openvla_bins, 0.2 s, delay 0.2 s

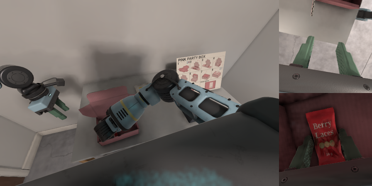R -167 221 612, -12 32 94, 95 -24 20, 46. L -346 90 461, 23 69 69, 30 63 -72, 41. Base. Head -17 49. Camera 1415, 0 -66 -75

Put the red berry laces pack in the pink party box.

128 128 128 128 128 128 144 128 128 128 128 128 128 95 128 128 128 128 128
